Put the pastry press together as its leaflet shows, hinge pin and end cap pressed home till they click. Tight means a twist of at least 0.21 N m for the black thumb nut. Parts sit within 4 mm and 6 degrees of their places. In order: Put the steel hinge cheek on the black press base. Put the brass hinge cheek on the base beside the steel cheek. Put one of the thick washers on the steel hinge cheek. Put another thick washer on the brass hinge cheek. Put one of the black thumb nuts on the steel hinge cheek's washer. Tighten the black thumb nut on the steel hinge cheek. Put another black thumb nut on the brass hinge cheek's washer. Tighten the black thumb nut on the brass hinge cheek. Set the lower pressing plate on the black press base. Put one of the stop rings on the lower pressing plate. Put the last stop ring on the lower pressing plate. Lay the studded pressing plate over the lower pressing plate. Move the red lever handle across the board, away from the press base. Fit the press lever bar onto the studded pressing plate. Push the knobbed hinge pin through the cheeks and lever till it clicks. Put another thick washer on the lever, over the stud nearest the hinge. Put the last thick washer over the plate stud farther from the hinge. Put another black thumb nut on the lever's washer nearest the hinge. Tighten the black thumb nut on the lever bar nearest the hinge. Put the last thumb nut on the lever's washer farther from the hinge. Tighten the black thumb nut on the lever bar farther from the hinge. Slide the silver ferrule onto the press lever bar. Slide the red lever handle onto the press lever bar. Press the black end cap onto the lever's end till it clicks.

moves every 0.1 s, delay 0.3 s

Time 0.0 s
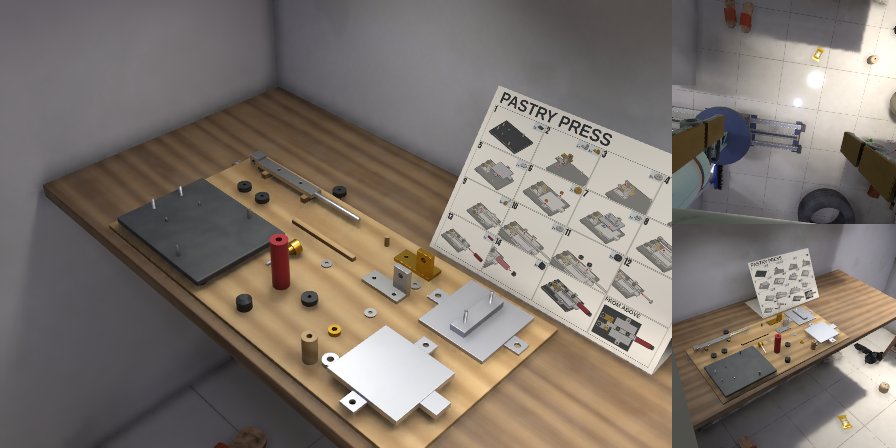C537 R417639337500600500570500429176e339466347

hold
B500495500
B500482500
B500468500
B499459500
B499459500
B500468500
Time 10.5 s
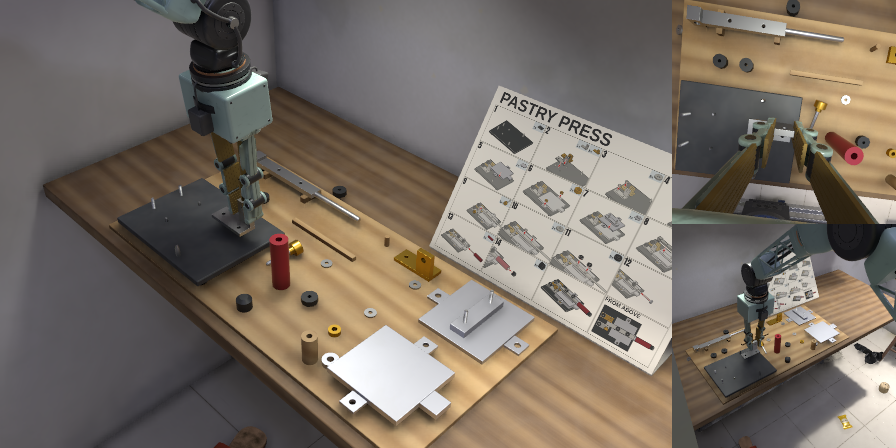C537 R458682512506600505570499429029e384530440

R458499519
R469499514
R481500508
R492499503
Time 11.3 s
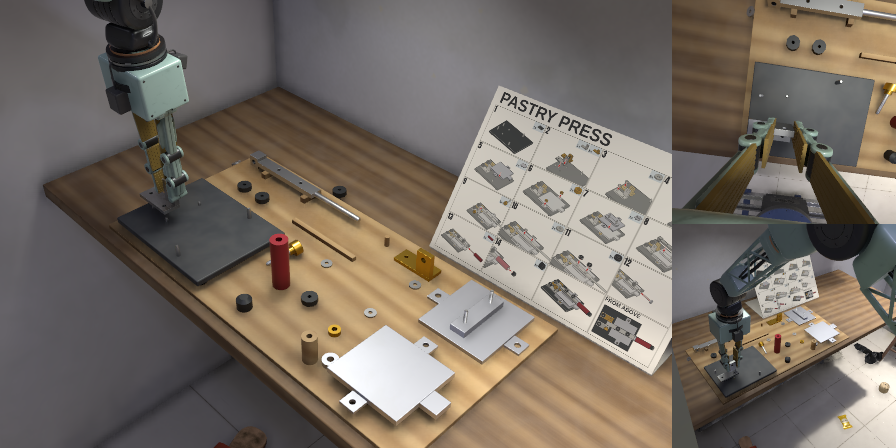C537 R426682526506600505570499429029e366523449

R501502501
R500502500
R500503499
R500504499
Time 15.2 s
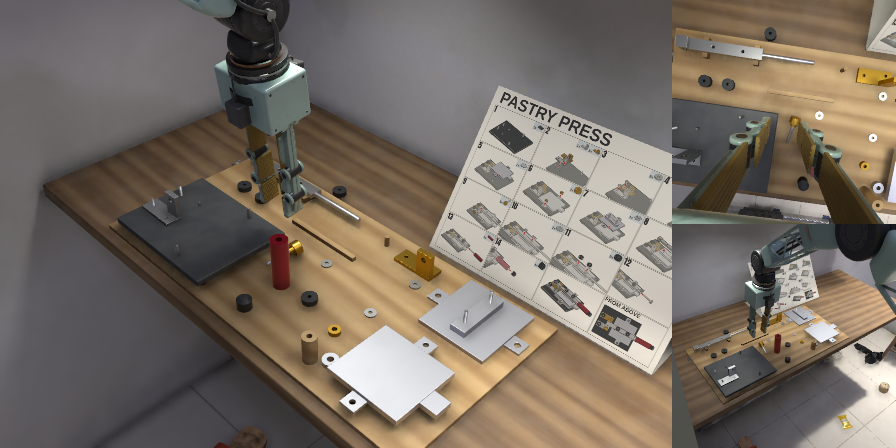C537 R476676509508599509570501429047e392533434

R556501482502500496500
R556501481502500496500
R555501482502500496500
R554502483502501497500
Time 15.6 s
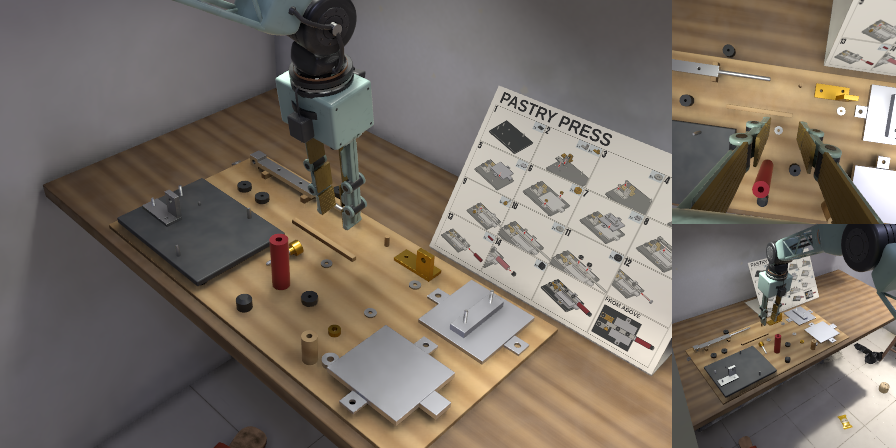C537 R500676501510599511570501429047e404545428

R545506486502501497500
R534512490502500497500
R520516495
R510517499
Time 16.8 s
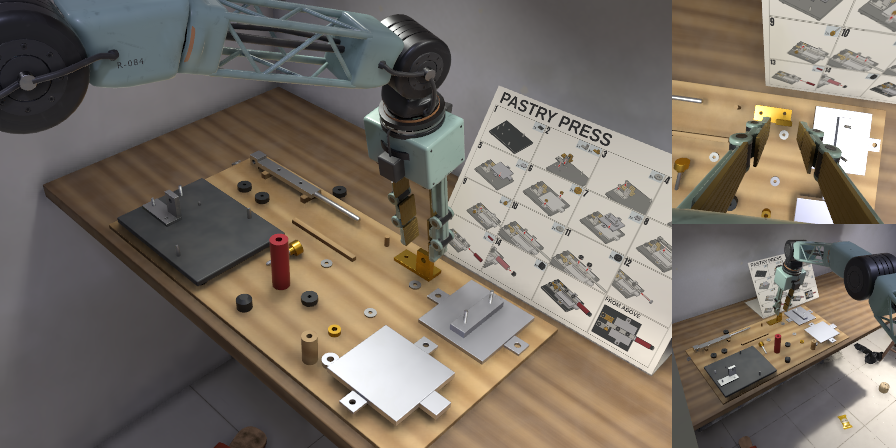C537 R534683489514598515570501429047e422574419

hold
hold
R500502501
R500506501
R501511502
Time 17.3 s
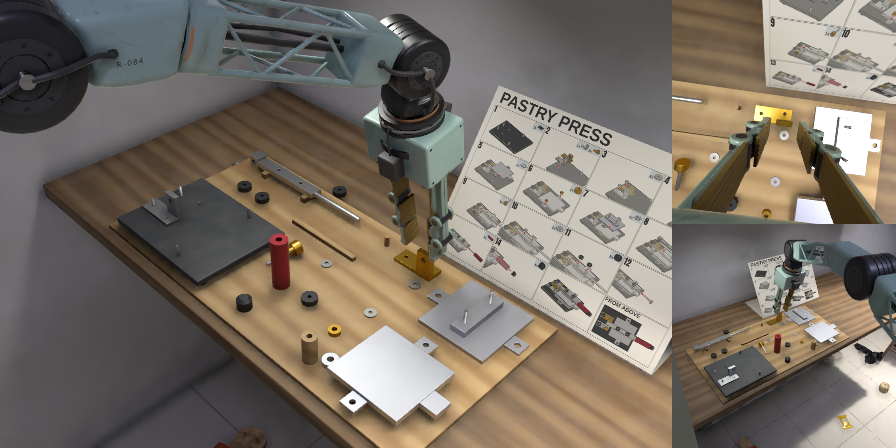C537 R534683490514598515570501429047e421574420

R502516502
R503518503500500499500
R503517502
R502512502
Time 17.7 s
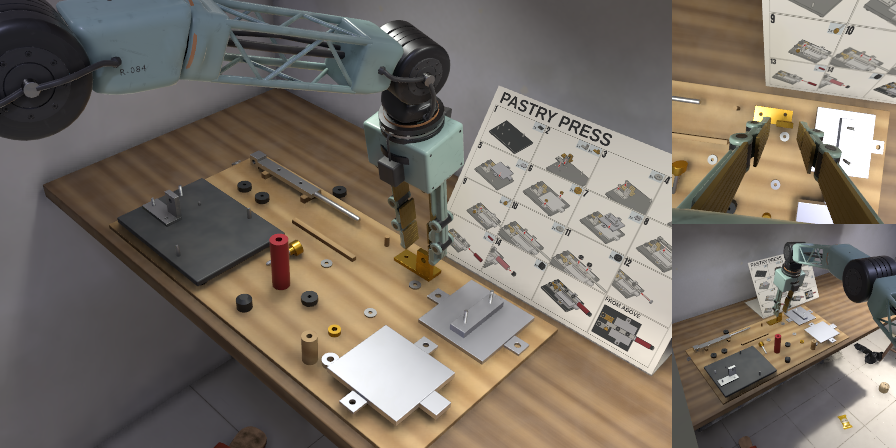C537 R534686490514598515570501429047e422576420

R501509501
hold
hold
hold
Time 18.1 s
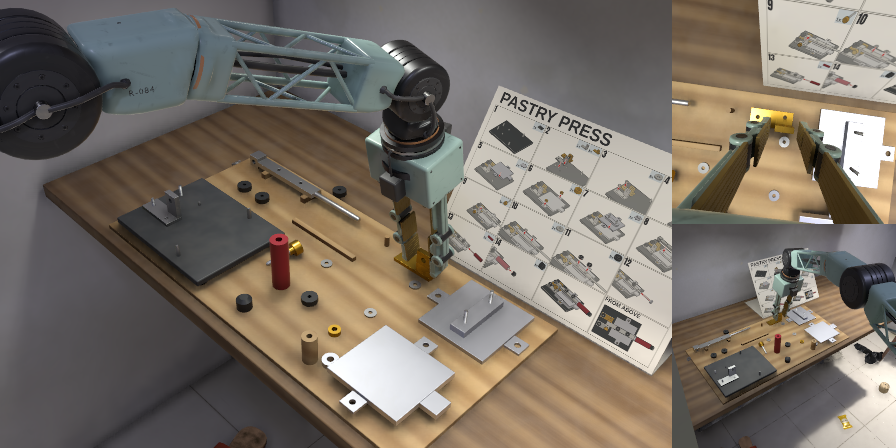C537 R535693491515598515570500429047e423582421

R500500500500501500460
R500500500500501500460
R500500500500500500460
R500500500500500500464
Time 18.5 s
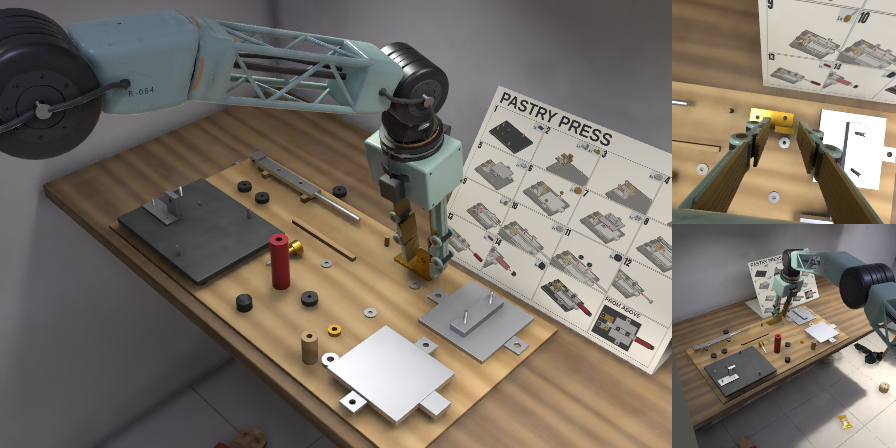C537 R535693491515598515570500429047e423582421

hold
hold
hold
hold
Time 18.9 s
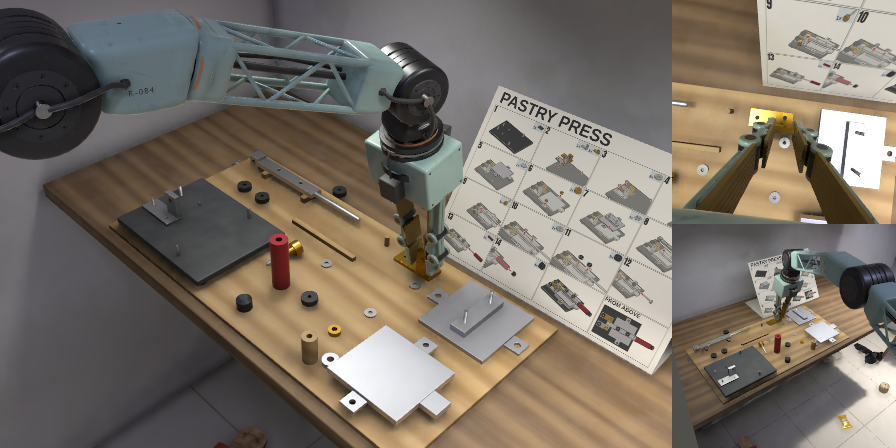C537 R535693491515598515569500428029e423582421

R498491501
R495480502
R484471506
R473471511
R459480516
R451489519
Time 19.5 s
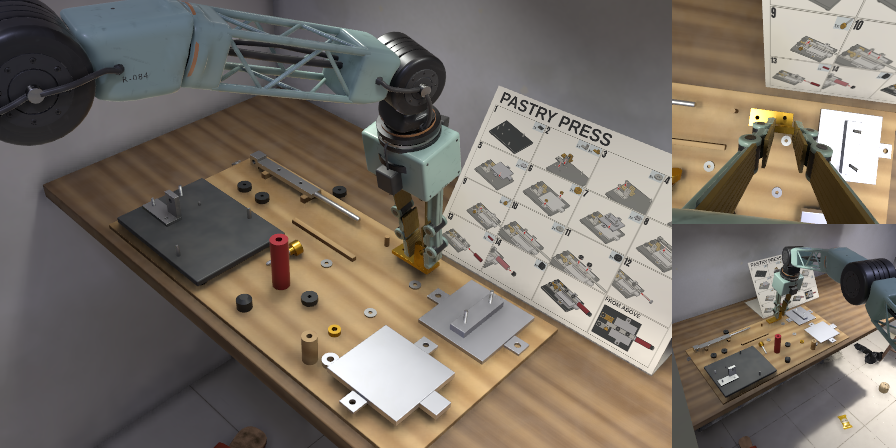C537 R533688492516598515569500428029e422578421

R447497521
R446498521499499502500
R445498522
R446499522
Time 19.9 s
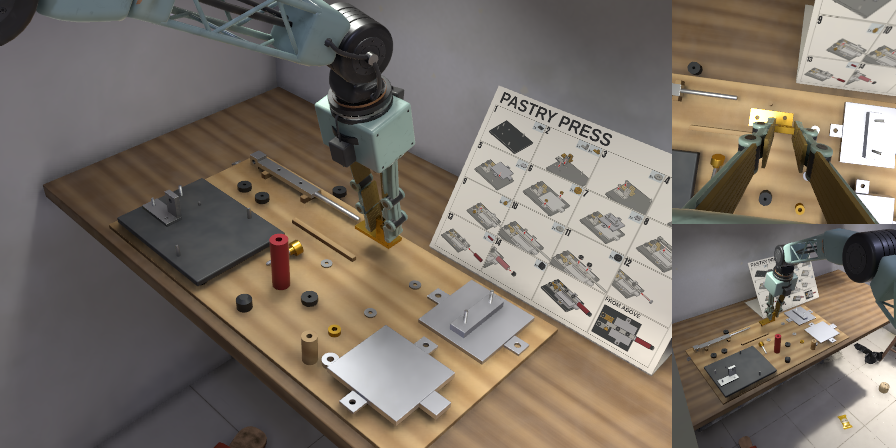C537 R518682498517597516569500428029e412556425

R446499521
R446499521
R446499522
R446499522
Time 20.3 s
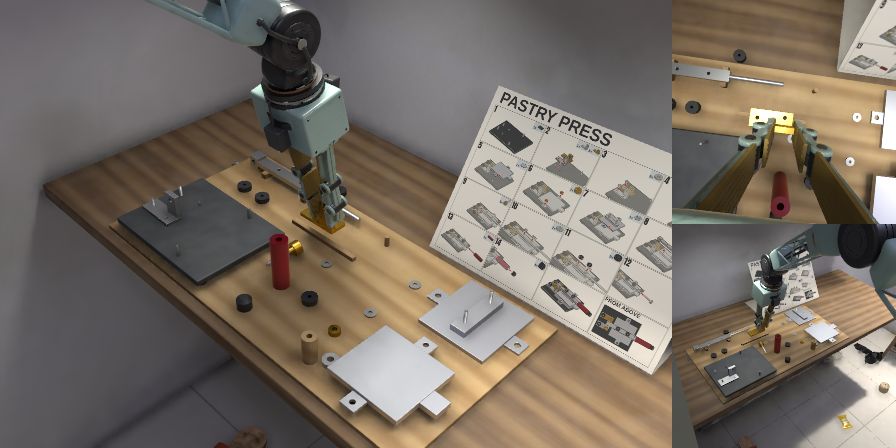C537 R491681509517597515570499428029e399541431

R446499521
R446499522
R446499522
R447500521
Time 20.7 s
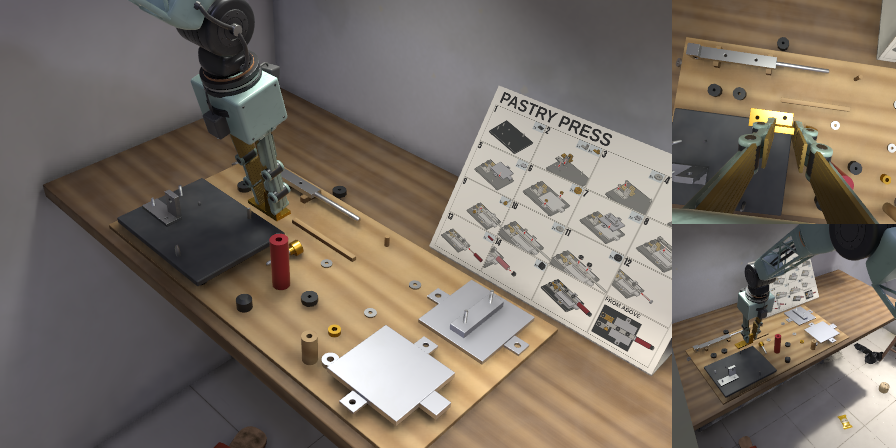C537 R468682518517597515570499428029e386531438

R451498520
R456498517
R468500512
R481499508
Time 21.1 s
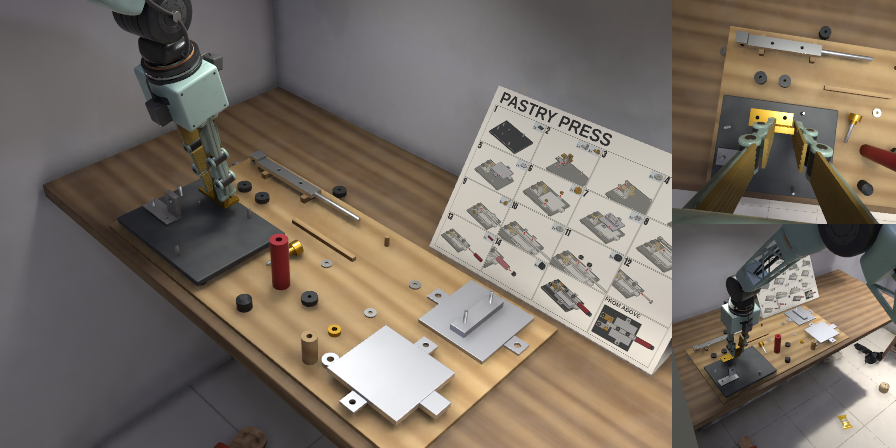C537 R444681527517597515570499428029e373524444

R492499504
hold
hold
hold
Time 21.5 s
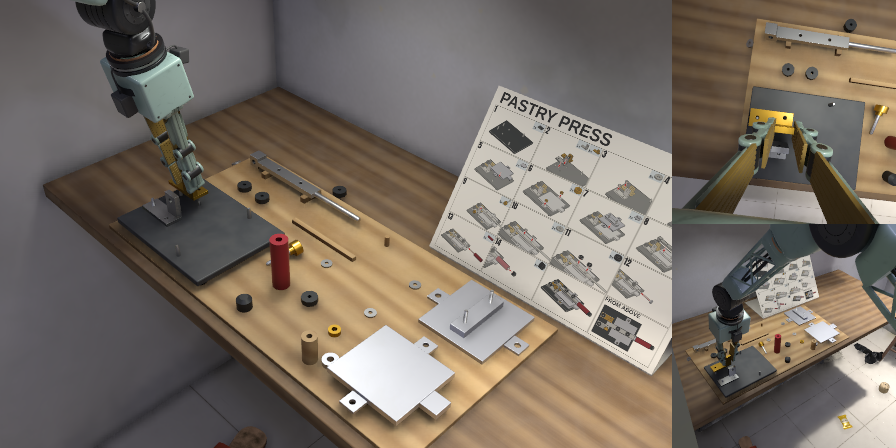C537 R432681532516598514570499428029e365521448

hold
R500501499
R500502499
R500502500
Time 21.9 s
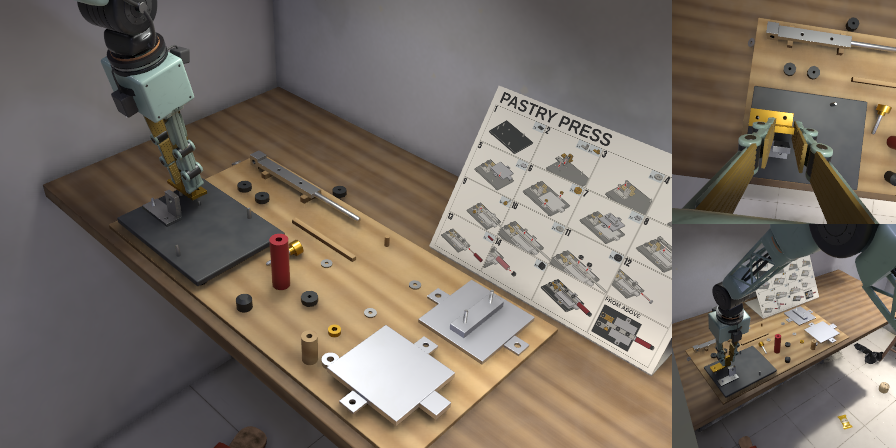C537 R432681532515598515570500428029e365521448

R500501500
R500502500
R500504500
R500506500
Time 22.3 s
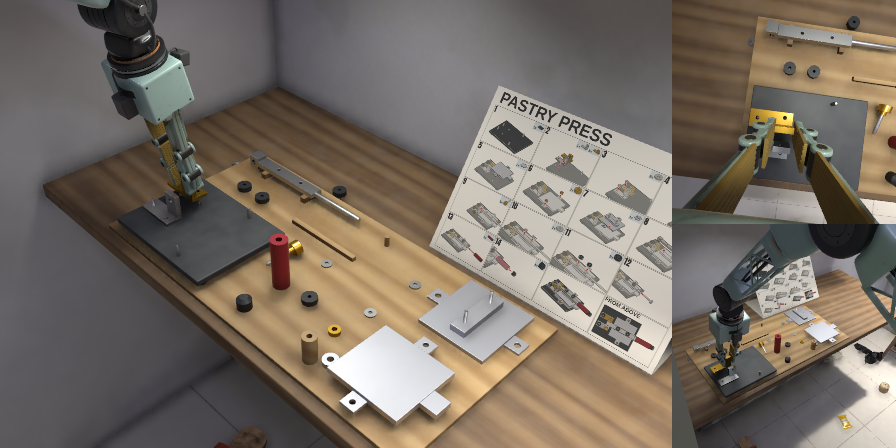C537 R432682532515598515570500428029e366522449

R500507500
R500508500501500500500
R500509500
R500507499
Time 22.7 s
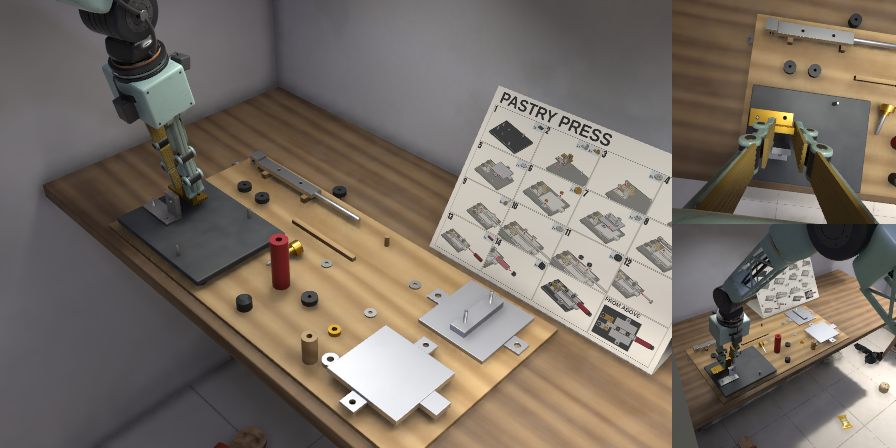C537 R432685532515598515570500428029e366523449

R500504500
R500501500
hold
hold
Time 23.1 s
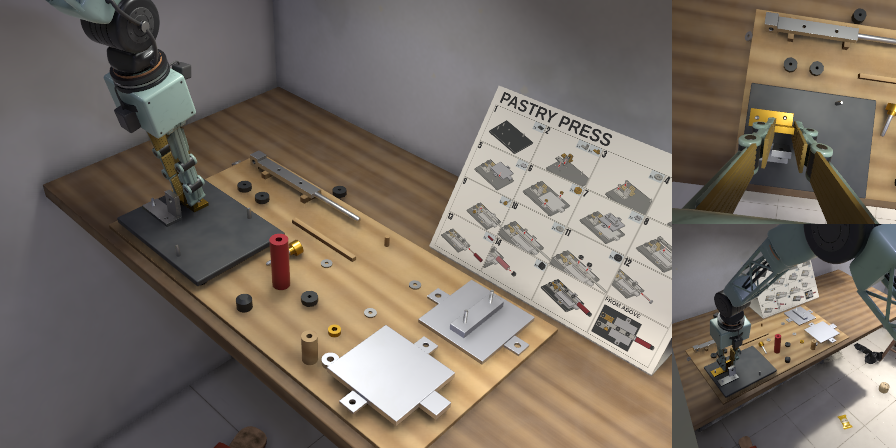C537 R432688532515598515570501428029e367525450

R500501500500500500510
R500501500500500500509
hold
hold
hold
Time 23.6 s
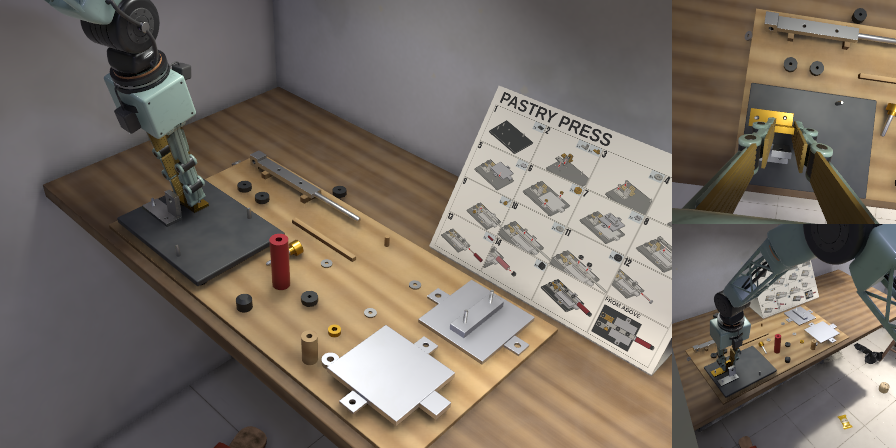C537 R432688532515598515570500428029e367525450

hold
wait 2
R500493500
R500486500500500500495
R500480500
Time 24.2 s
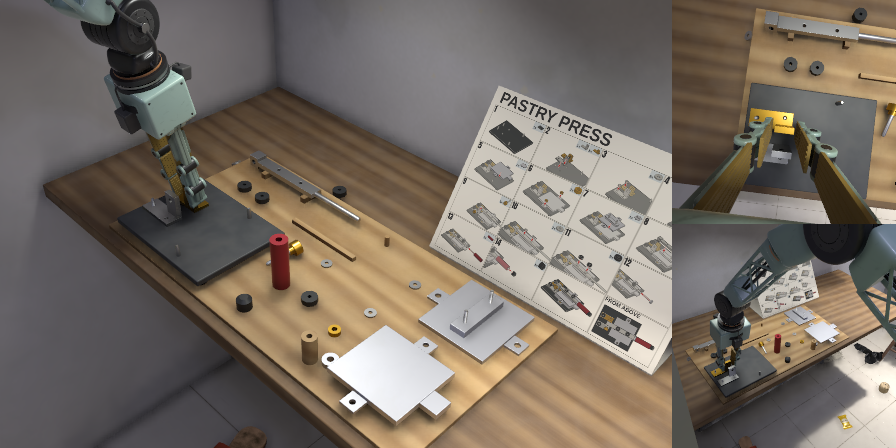C537 R432689532515598515570500428039e367525450

R501479499
R507479496499498501500
R516481492498496501500
R529491485497494502500
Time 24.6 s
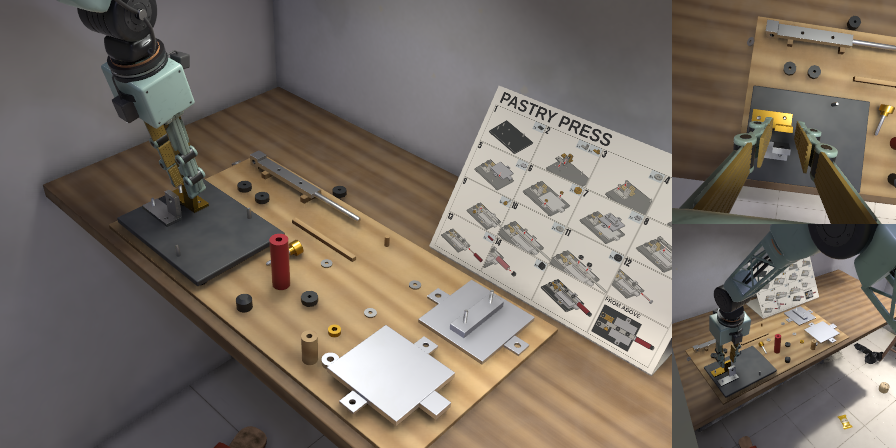C537 R432682532515598516570500428036e366522449

R539497480496492502500
R547501476495490502500
R549501475495489502500
R551500474496489502500
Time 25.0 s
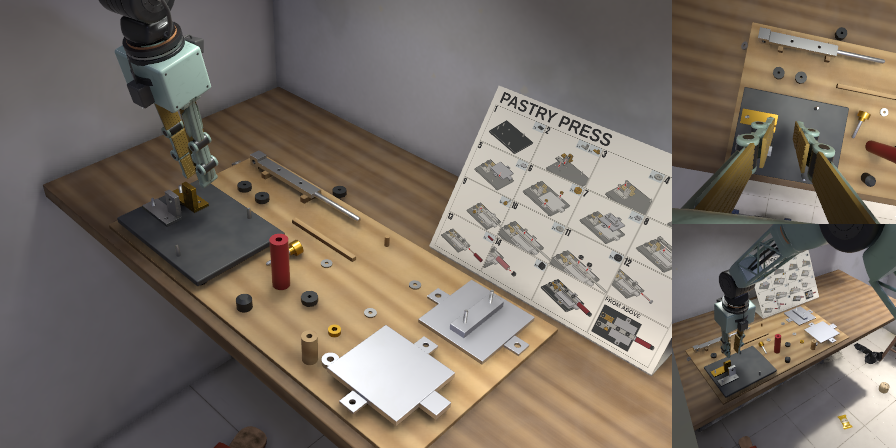C537 R439676528514598514574499432034e369520445

R551502474496489502500
R550507474496489502500
R550513475496489501500
R550521475496490501500
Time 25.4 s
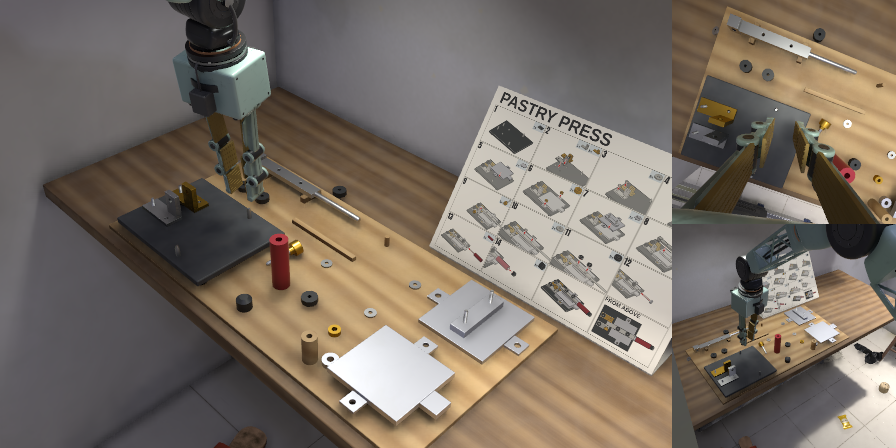C537 R463676516507599508585498447034e383529440

R548528476497490501500
R540532480498492501500
R529530485498494500500
R517521492499496499500
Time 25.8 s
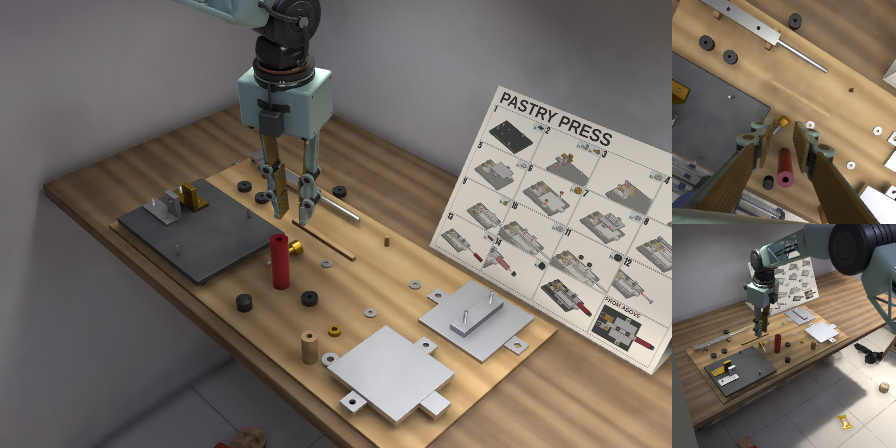C537 R484682505501600503593500462034e398545436

R507513497
R502506499
hold
hold
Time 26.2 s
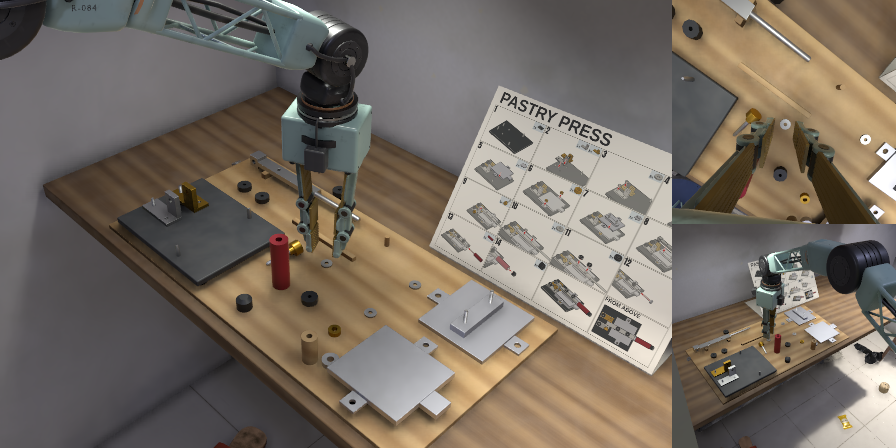C537 R495693500498600501595502470034e408563434

hold
R500503500
R500507500
R499512501499500500500
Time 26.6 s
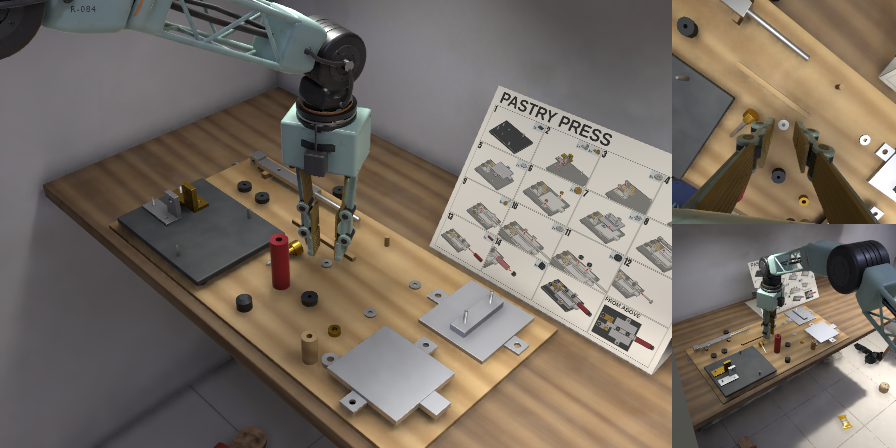C537 R495694500500600501595500470034e408563434

R499515501
R500514501
R500510500
R500504500
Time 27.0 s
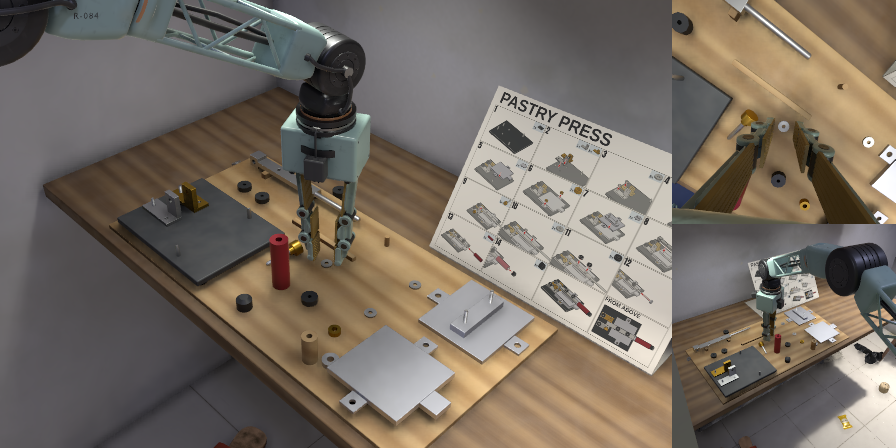C537 R495697500500600500595500470034e409565434

hold
hold
R500503500500500500493
hold
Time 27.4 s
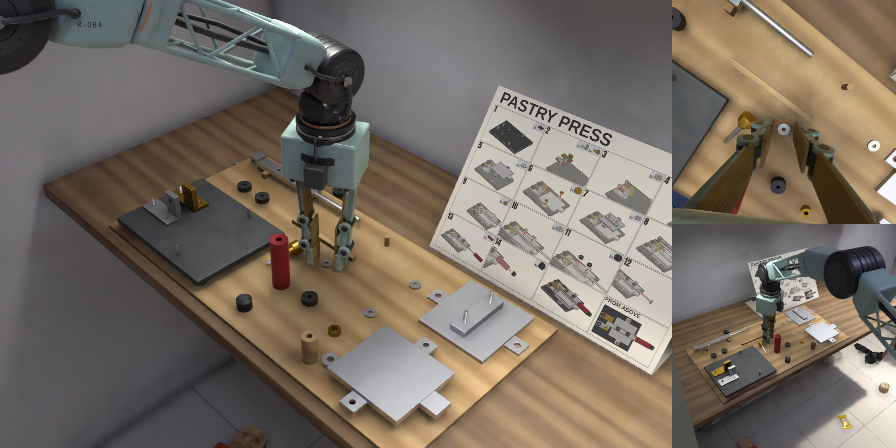C537 R495700500500600500595500470034e409567435

hold
hold
R500502500500500500497
hold
hold
